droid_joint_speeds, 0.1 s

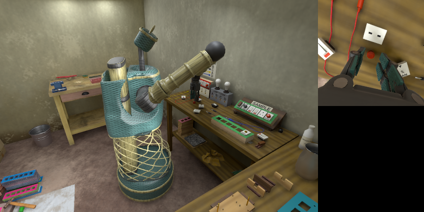R joints 127 6 62 117 -62 -57 65, 509 165 793, 0 0 -100, 47 -88 0, 42. Torso joints 426. Base. Camera 87 -1261 1444, 5 89 -44, 100 -8 -4

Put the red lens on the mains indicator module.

[-0.05, -0.06, -0.12, 0.02, -0.09, 0.14, 0.05, 0.62, 0.000, 0.000, 0.000, 0.00]
